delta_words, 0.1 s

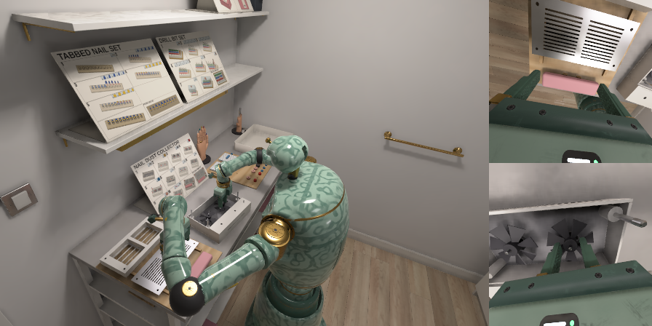R -51 924 1020, 0 100 0, 42 0 91, 35. L -197 817 636, -1 100 0, 43 1 90, 110. Base. Camera 971, 4 55 84, 100 -7 0

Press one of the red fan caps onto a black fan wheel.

R left 1 up 11 L right 0
